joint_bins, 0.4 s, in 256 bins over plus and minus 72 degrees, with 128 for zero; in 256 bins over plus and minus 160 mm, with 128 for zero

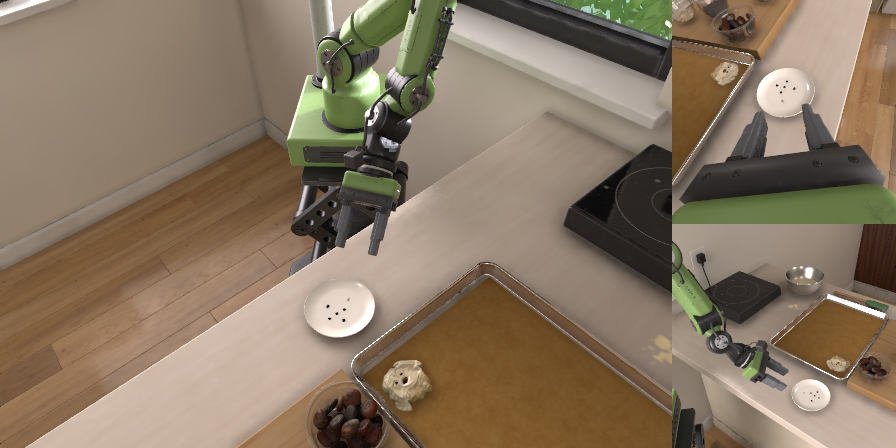R joints 33 43 -41 139 13 -32 -128, 76 -430 74, -20 -77 -61, -97 26 0, 50. Torso joints 242. Camera 177 -1023 761, -15 67 -72, 99 13 -9

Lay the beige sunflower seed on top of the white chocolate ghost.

129 129 128 128 128 127 129 136 128
